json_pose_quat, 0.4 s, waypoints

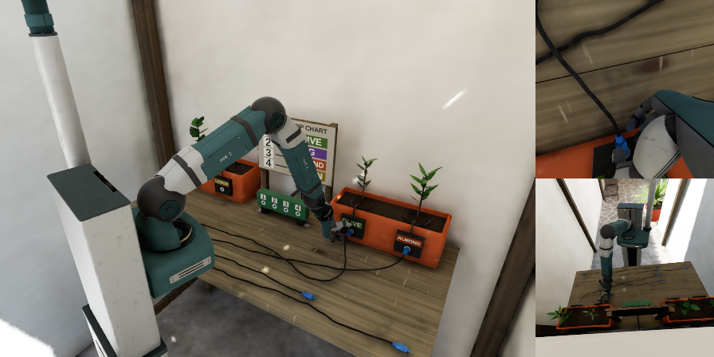R 678 -114 59, 80 -46 -39, -14 49 -86, 16, tips 17 25 107, 17 69 108, 7 43 72. Base. Camera -237 -739 847, 58 67 -46, 75 -66 -1
{"arm": {"position": [0.678, -0.114, 0.059], "rotation": [0.356, -0.282, 0.786, -0.420], "gripper": 0.016, "thumb": [0.017, 0.025, 0.107], "index": [0.017, 0.069, 0.108], "middle": [0.007, 0.043, 0.072]}, "base": [0.000, 0.000, 0.000]}

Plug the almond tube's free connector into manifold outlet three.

{"arm": {"position": [0.603, -0.084, 0.106], "rotation": [0.356, -0.214, 0.816, -0.402], "gripper": 0.015, "index": [0.017, 0.068, 0.108], "middle": [0.007, 0.044, 0.074]}, "base": [0.000, 0.000, 0.001]}
